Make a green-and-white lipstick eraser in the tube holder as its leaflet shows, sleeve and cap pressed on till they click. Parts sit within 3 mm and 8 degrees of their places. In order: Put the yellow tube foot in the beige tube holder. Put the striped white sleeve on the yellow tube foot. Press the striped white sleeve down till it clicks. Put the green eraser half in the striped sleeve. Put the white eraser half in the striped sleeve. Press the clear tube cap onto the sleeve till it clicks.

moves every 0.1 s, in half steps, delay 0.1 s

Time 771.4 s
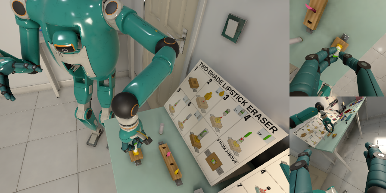C542 R382600374581533451441541430126t500425646i512574647m488574647e332633456 L494634328511599507433512427002t500510646i512489648m488493646e523568389

Lt500502500i500498500m500497500
Lt500504500i500497500m500496500
Lt500505500i500495500m500495500
Lt500509500i500492500m500492501
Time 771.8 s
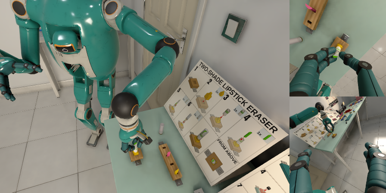C542 R382600374581533451441541430126t500425646i512574647m488574647e332633456 L494634328511599507433513427008t500513646i512486648m488489646e523568389

Lt500507500i500495499
Lt500504500
Lm500497500
L500496500
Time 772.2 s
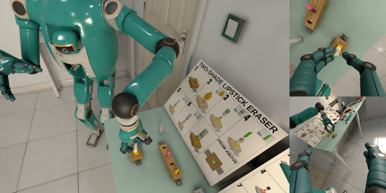C542 R382600374581533451441541430126t500425646i512574647m488574647e332633456 L494634328511599507433512427020t500520646i512482647m488483647e523568389

L500482500
L500468500
L500464500
L500468500
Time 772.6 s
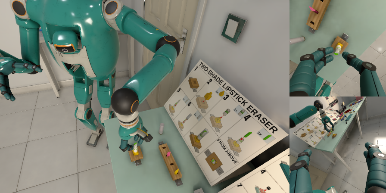C542 R382600374581533451441541430126t500425646i512574647m488574647e332633456 L494628328511599507433512427021t500520646i512481647m488482646e524565389

L500482500
hold
L500500500
hold
L500496500t500504500i500497500m500496500
